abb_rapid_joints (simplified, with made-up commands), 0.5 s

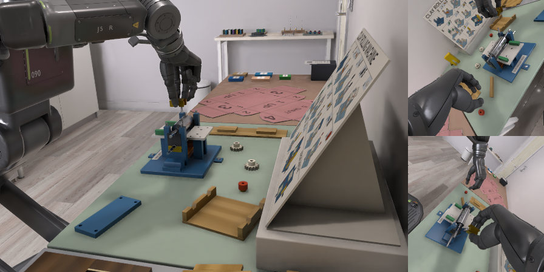R joints 109 40 -97 91 126 -61 -46, 504 -81 183, 0 5 -100, 1 100 5, 14, tips 15 32 124, 23 61 125, 6 61 125, -10 41 58, -20 38 54. L joints 96 62 -87 134 61 -67 53, 423 164 122, 0 0 -100, -91 42 0, 19, tips 15 -30 125, 23 -64 126, 6 -64 126, -10 -40 66, -22 -39 60. Torso joints 203. Base. Camera 805 -881 402, -27 90 -34, 96 27 -5
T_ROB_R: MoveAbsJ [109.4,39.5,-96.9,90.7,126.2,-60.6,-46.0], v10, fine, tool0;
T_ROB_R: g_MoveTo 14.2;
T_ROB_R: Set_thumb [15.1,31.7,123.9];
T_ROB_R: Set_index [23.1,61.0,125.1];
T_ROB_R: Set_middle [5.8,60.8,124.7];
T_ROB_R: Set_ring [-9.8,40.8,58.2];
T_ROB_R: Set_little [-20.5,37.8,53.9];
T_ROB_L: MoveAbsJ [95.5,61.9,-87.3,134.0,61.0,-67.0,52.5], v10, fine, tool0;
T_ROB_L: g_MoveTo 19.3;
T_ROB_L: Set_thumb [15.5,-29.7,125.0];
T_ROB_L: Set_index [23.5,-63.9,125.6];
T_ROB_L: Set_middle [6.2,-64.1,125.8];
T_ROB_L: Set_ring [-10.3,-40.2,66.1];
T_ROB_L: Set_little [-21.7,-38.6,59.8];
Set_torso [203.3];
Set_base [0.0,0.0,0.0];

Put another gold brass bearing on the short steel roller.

T_ROB_R: MoveAbsJ [105.8,39.4,-99.4,96.1,122.1,-53.7,-43.7], v100, fine, tool0;
T_ROB_R: g_MoveTo 0.3;
T_ROB_R: Set_thumb [17.0,52.5,116.8];
T_ROB_R: Set_index [21.6,49.8,121.1];
T_ROB_R: Set_middle [5.4,51.1,120.4];
T_ROB_R: Set_ring [-10.1,40.8,58.5];
T_ROB_R: Set_little [-19.8,37.7,54.2];
T_ROB_L: MoveAbsJ [95.1,61.9,-87.5,133.9,60.6,-66.8,52.5], v10, fine, tool0;
T_ROB_L: g_MoveTo 19.8;
T_ROB_L: Set_thumb [15.4,-29.2,125.0];
T_ROB_L: Set_index [23.5,-63.8,125.6];
T_ROB_L: Set_middle [6.2,-64.1,125.7];
T_ROB_L: Set_ring [-10.4,-40.3,66.1];
T_ROB_L: Set_little [-21.4,-38.6,59.9];
Set_torso [205.6];
Set_base [-0.1,0.0,0.0];
